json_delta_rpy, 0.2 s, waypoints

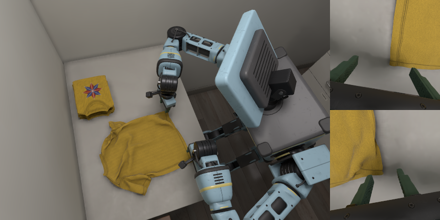R 413 -238 65, 0 -1 -100, 12 -99 1, 50. L 377 78 73, 2 1 -100, -3 -100 -1, 110. Base. Camera 646 233 1053, -21 -40 -89, -95 30 8

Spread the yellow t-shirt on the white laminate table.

{"right": {"position": {"x": 4.3, "y": 12.9, "z": -22.8}, "rotation": {"roll": -0.7, "pitch": 0.4, "yaw": -5.2}}, "left": {"position": {"x": -2.4, "y": -15.4, "z": -25.8}, "rotation": {"roll": 0.0, "pitch": 0.5, "yaw": 7.7}}, "base": {"forward": -0.2, "left": 0.0, "turn_left": 0.0}}
